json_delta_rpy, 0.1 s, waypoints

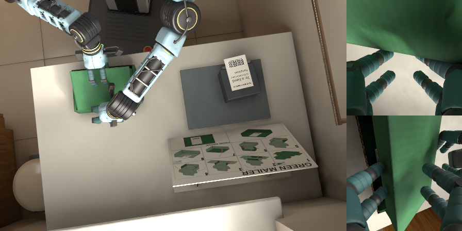R 435 43 931, 39 7 -92, 90 17 39, 47, tips 19 -32 132, 19 31 131, -19 32 131, -19 -31 131. L 563 59 859, 8 -40 -92, -16 90 -40, 26, tips 18 21 131, 19 -22 131, -19 -21 131, -19 21 131. Base. Camera 685 307 2134, -12 -1 -99, -10 99 0

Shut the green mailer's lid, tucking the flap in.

{"right": {"position": {"x": 0.0, "y": 0.0, "z": -10.0}, "rotation": {"roll": 0.0, "pitch": -0.2, "yaw": 0.0}, "grip": 0.40, "thumb": {"thumb_x": -1.0, "thumb_y": 3.1, "thumb_z": -0.8}, "index": {"index_x": 0.0, "index_y": -0.2, "index_z": -0.2}, "middle": {"middle_x": 0.0, "middle_y": -0.1, "middle_z": -0.5}, "ring": {"ring_x": 0.0, "ring_y": 3.1, "ring_z": 0.0}}, "left": {"position": {"x": -2.7, "y": -0.8, "z": -3.4}, "rotation": {"roll": 0.0, "pitch": 0.1, "yaw": 0.3}, "grip": 0.24, "thumb": {"thumb_x": 0.3, "thumb_y": 0.3, "thumb_z": 0.3}, "index": {"index_x": 0.0, "index_y": 2.0, "index_z": 0.0}, "middle": {"middle_x": 0.0, "middle_y": 0.1, "middle_z": 0.1}, "ring": {"ring_x": 0.0, "ring_y": -0.1, "ring_z": 0.1}}, "base": {"forward": 0.1, "left": -0.1, "turn_left": 0.0}}
